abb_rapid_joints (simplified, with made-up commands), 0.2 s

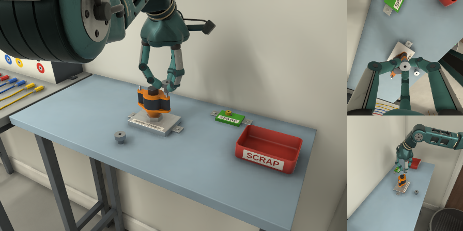R joints -28 14 86 -10 -61 -165, 486 197 123, 0 0 -100, -97 -25 0, 19, tips 0 -19 152, 15 9 152, -14 8 151. Torso joints 830. Base. Camera 54 -204 393, 64 56 -52, 66 -76 -1
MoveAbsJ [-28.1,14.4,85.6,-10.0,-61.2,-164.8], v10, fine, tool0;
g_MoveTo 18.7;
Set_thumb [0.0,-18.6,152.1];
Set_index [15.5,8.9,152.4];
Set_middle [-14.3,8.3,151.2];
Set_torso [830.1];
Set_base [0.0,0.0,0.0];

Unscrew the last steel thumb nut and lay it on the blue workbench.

MoveAbsJ [-28.0,14.4,88.0,-9.8,-63.4,-165.1], v60, fine, tool0;
g_MoveTo 4.0;
Set_thumb [0.0,-7.6,147.1];
Set_index [-0.5,-0.5,143.9];
Set_middle [-1.4,2.3,144.7];
Set_base [-0.1,0.0,0.0];
